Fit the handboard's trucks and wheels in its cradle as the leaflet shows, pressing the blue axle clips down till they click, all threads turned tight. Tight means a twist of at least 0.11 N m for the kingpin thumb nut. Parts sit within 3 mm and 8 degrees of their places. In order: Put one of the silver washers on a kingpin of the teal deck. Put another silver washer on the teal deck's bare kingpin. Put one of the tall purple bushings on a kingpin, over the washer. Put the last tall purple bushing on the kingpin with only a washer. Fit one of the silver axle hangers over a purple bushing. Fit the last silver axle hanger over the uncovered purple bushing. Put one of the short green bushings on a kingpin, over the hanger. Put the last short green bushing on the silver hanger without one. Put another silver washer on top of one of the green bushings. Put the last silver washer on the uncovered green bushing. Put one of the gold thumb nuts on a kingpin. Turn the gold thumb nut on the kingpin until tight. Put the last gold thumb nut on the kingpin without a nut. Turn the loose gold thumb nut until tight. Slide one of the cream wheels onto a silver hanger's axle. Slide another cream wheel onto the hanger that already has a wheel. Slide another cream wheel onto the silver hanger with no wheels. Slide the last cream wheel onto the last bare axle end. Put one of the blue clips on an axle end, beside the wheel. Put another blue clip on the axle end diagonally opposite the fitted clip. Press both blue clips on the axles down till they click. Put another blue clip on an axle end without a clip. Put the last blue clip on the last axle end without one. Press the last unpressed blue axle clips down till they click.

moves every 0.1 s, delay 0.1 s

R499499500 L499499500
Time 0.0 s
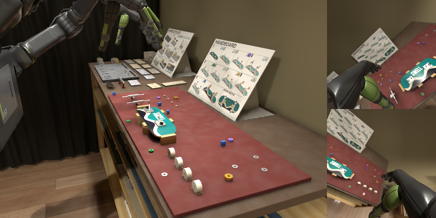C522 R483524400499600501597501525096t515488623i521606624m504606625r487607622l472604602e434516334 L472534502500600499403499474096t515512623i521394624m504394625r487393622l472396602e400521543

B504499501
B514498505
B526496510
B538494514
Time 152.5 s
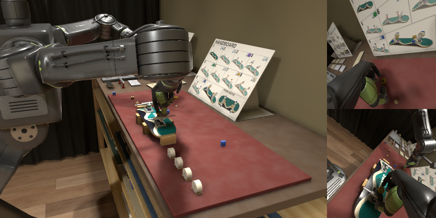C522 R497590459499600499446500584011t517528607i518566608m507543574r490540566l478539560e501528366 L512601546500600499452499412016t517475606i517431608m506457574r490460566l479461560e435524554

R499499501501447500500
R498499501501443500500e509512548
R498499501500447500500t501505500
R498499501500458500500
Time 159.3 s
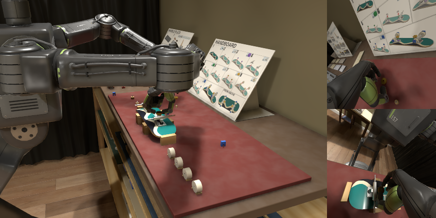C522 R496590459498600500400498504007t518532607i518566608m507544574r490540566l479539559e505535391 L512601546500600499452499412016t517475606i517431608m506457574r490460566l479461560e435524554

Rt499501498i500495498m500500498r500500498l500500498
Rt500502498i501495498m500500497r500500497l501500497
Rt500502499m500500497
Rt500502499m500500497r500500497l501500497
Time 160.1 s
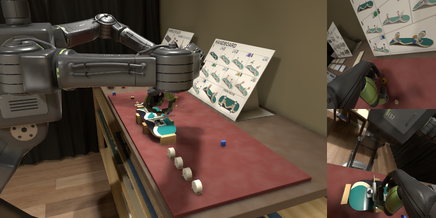C522 R497590459499600499406499533006t517532606i518563607m507544567r491540560l479540554e505534385 L512601546500600499452499412016t517475606i517431608m506457574r490460566l479461560e435524554

R501501498500553499500t501507497m500500497r499501497l500501498
R501501497500556500500m500500497e491490452
R500501497501553500500m500501498l500501498
R500501498501545500500t502506497r500501499e491477474
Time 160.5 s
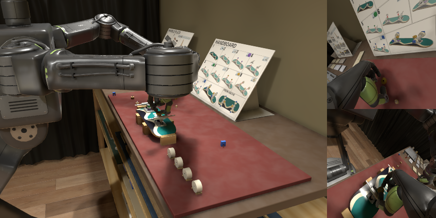C522 R497590459500600499449501586006t517532606i518563607m507544564r490541558l479541552e502530367 L512601546500600499452499412016t517475606i517431608m506457574r490460566l479461560e435524554

R500501498501538501500
R500501498500535500500
R499501498500533500500m500500499r500501499
R498501498500531500500e497489498
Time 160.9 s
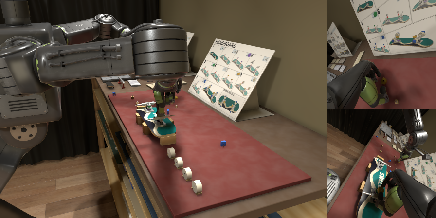C522 R497590459499600499499501600006t518532606i518563607m507545563r490542557l478541551e499520362 L512601546500600499452499412016t517475606i517431608m506457574r490460566l479461560e435524554

R498501498500530500500e500507498
R498501498499532500500e503515501
R498501498500537500500
R498501498500541500500
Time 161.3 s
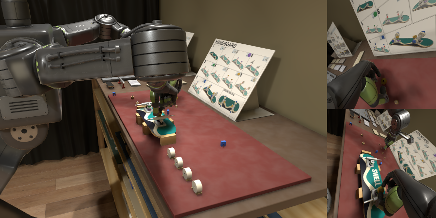C522 R497590458499600500553501585006t518532606i518563607m507545562r490542556l478541551e500523363 L512601546500600499452499412016t517475606i517431608m506457574r490460566l479461560e435524554

R498501499500546500500
R498501499499551500500e512504546
R498501500499556500500
R498501500499557499500e507503561
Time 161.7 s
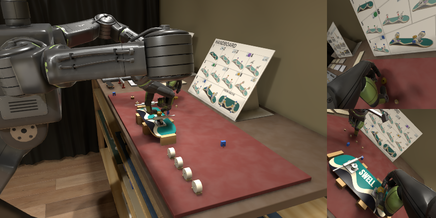C522 R497590458498600501597501525006t517532606i518562607m507545562r490542556l478541551e504525380 L512601546500600499452499412016t517475606i517431608m506457574r490460566l479461560e435524554

R498501500499557499500e501495560
R498501500498558500500e494479559
R499501500498557500500e490477552
R499501500499557500500e487478545
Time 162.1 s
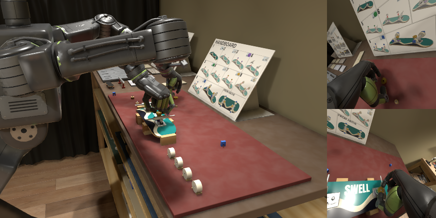C522 R496590458499600500588501453006t517532606i518562607m507545562r490542556l478541551e502519403 L512601546500600499452499412016t517475606i517431608m506457574r490460566l479461560e435524554

R499501500499551500500e487482535
R499501501499540500500e488484526
R500500501500524500500t501504499i500497500e492489515
R500500500t500499500i500499500
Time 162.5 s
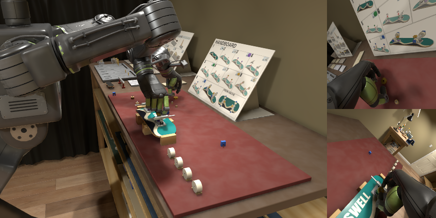C522 R496590459500600500548500412006t517532606i518562607m507545562r490542556l478541551e497512414 L512601546500600499452499412016t517475606i517431608m506457574r490460566l479461560e435524554

R500500500500496500500t500497501i500502500
R500500499500484500500
R499499498500470501500t500498500i500502500
R499499498500455501500e501487481
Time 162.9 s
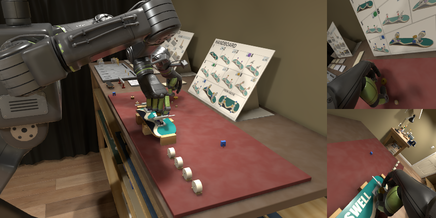C522 R496590459499600500572501431010t517529606i518565607m507545562r490542556l478541551e497510412 L512601547500600499452499412016t517475606i517431608m506457574r490460566l479461560e435524554

R500499497500446500500m500500501r500500501
R500499497501444500500m500499505r500499504l501498502
R500499498501444500500m500498507l500498505e504490457
R500499499501443500500t501499500m500498508r500498507
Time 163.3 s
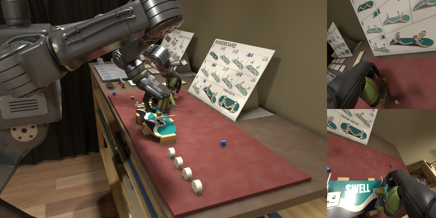C522 R496590459499600500600501507009t517529606i518565607m507543568r490541560l479539554e499505398 L512601546500600499452499412016t517475606i517431608m506457574r490460566l479461560e435524554

R500499499500444500500i500501501m500500506r500499505e501498445
R500499498500444500500m500501504r500499504l500500502
R500498499501447500500r500500502e494500451
R501498499501451500500m499500502l501500502
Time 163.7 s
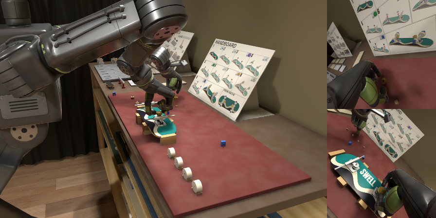C522 R497590458500600499564501577011t518528606i518566608m507544573r490540565l478539557e498504376 L512601546500600499452499412016t517475606i517431608m506457574r490460566l479461560e435524554

R501499500501457501500r500500501e490487482
R501499500501467501500l500500502
R501498501501478501500
R500499500501484501500l500500501
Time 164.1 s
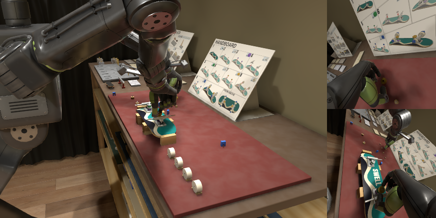C522 R497590458499600499523501597011t518528606i518566608m506543574r490540566l478539559e494498372 L512601546500600499452499412016t517475606i517431608m506457574r490460566l479461560e435524554

R501499500501485500500e496487511
R501499500500485499500e503505499
R501499500500484499500
R499500499500483500500e514542477
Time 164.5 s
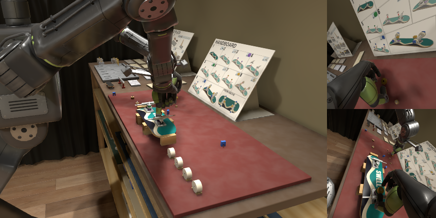C522 R497590459499600499501501600011t518528606i518566608m506543574r490540566l479539559e495499372 L512601546500600499452499412016t517475606i517431608m506457574r490460566l479461560e435524554

R499499500500477500500e516557476
R499499500500469500500e515565484
R499499499501464500500e512562497
R499499500501457500500e511551514
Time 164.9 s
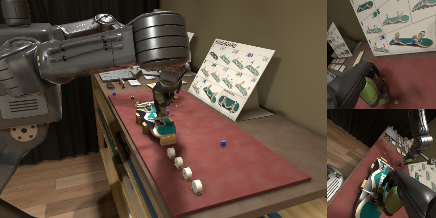C522 R497590459499600499463500593011t518528606i518566608m506543574r490540566l479539559e501524365 L512601546500600499452499412016t517475606i517431608m506457574r490460566l479461560e435524554

R499499501500450500500
R498500501500444500500
R498499501500443500500t500502501e509510551
R498499501500451500500t500505501
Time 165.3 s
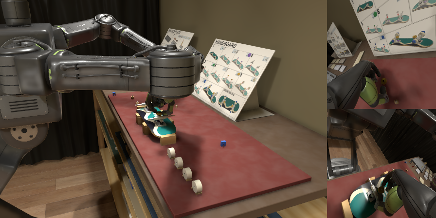C522 R497590459498600500408499539011t518529606i518566608m506543574r490540566l479539559e505535381 L512601546500600499452499412016t517475606i517431608m506457574r490460566l479461560e435524554

R498498501500463500500t500504500
R499499500500478499500t500503500e501498523
R499499499500491499500t500498499i500499499
Rt500500499i500497499m500500499r500500499
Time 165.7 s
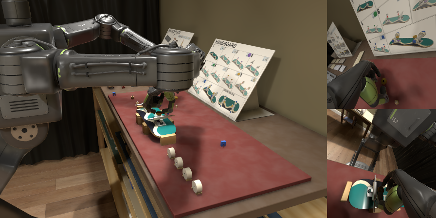C522 R497590459498600500400498504007t518532607i518566608m506543574r490540566l479539559e505535391 L512601546500600499452499412016t517475606i517431608m506457574r490460566l479461560e435524554

Rt500501498i500495498m501500497r500500497l500500498
Rt500503499
Rt500503499i501496499m500500497r500500497l501500497
R500499499499508499500t500504499i501496499m500500497r500500497
